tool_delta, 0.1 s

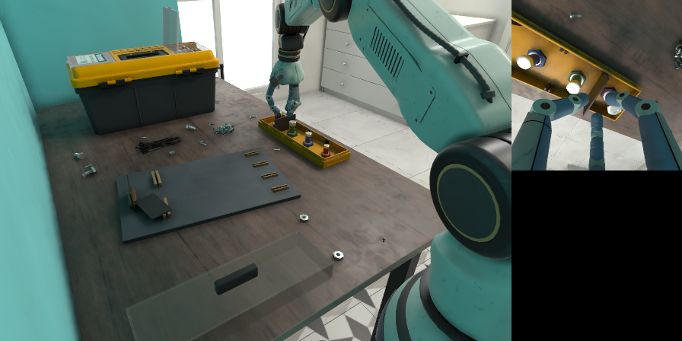R 83 377 941, -3 100 6, -53 -7 84, 27, tips 0 -21 146, 19 11 147, -19 11 147. Base. Camera 453, -1 53 85, 100 1 0

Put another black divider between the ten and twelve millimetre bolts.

R527495487500501492497t500501500i499499500m501499500 B500500500
